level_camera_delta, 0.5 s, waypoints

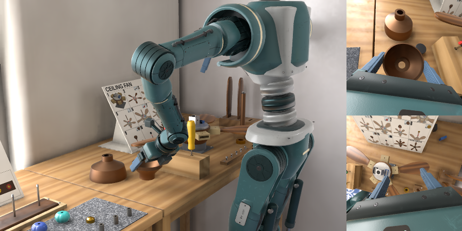R 133 257 1955, -34 94 6, 17 0 99, 82. L -91 491 1382, -47 68 56, 78 2 63, 98. Base. Camera 1358, 0 23 97, 100 1 0

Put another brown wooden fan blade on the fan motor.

R500500500 L512512490498506496491 B500500500
